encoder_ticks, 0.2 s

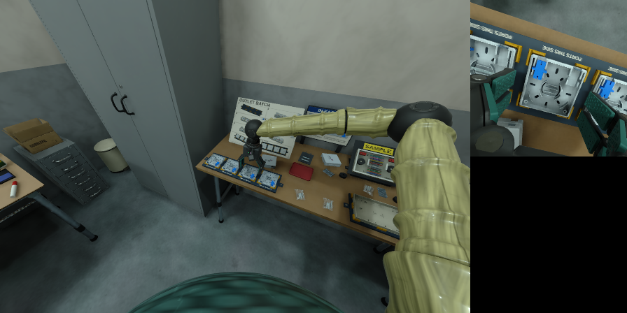R joints 106 35 65 104 99 71 -88, 732 -99 851, 0 0 -100, 46 89 0, 96. Torso joints 577. Base. Camera 135 -2 1434, 76 -2 -65, -2 -100 0
3251,2449,2782,3229,3178,2860,1044,96,577,0,0,2048

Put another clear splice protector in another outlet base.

3281,2484,2777,3238,3178,2881,1027,56,576,0,0,2048
